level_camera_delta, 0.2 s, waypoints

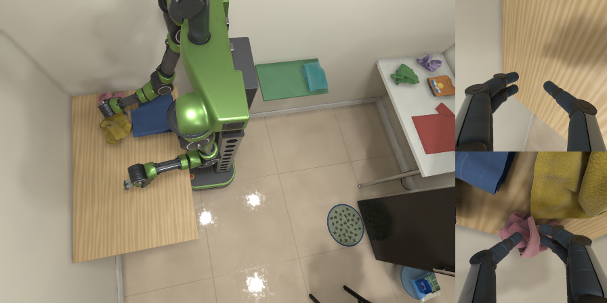R -577 1435 714, -34 89 30, -66 0 -75, 28, tips 0 -23 146, 12 22 147, -12 23 147. L -390 1313 191, -60 79 -16, 76 62 21, 40, tips 0 29 146, 12 -28 147, -12 -28 147. Base. Camera 1524, 8 95 29, 100 -9 0

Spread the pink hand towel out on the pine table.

R496513504500500500501t500499499i500501500m500500500 L500500500501500500501t500500500i500500500m500500500 B500500500
